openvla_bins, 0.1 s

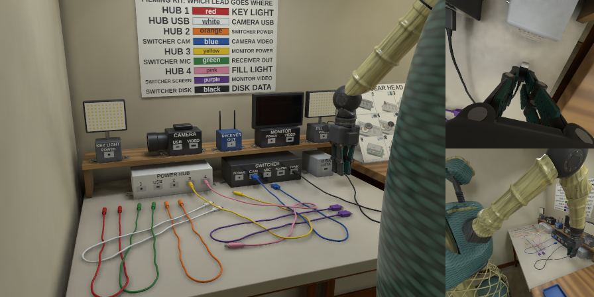R 395 66 1177, 1 97 26, 95 -9 29, 15. Base. Camera 431, -1 -97 -26

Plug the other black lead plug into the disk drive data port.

127 130 132 128 128 128 0 128 128 128
